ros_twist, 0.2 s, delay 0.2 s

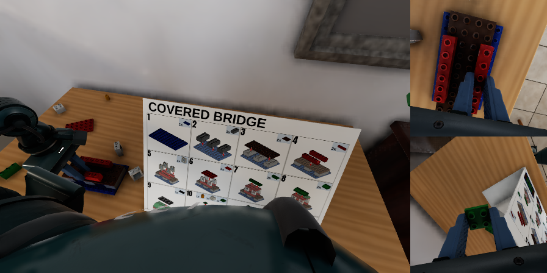R 440 -205 332, 1 1 -100, -99 16 -1, 31. L 203 428 66, 3 -12 -99, -98 -20 -1, 14. Base. Head 22 50. Camera 101 28 512, 59 24 -77, 37 -93 0

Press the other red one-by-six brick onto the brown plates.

right_twist: {linear: {x: 0.000, y: 0.000, z: 0.000}, angular: {x: 0.00, y: 0.00, z: 0.00}}
right_gripper: {position: 0.000}
left_twist: {linear: {x: 0.000, y: 0.000, z: -0.024}, angular: {x: 0.00, y: 0.00, z: 0.00}}
left_gripper: {position: 0.000}
cmd_vel: {linear: {x: 0.000, y: 0.000}, angular: {z: 0.00}}
head: {pan: 0.00, tilt: 0.00}
